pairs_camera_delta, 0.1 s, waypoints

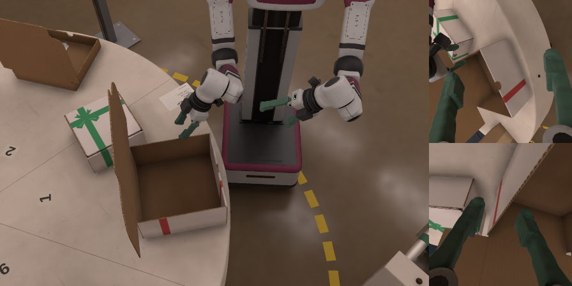R -99 -47 1331, -46 57 68, 27 82 -51, 40. L 184 -84 1261, -64 24 73, 75 37 55, 100. Camera 1272, -1 -53 -85

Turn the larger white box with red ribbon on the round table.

R: position x=+5 y=+13 z=-6 rotation rx=-0.6 ry=+1.3 rz=+3.3 | L: position x=-1 y=+0 z=+0 rotation rx=+0.3 ry=-0.6 rz=-0.3
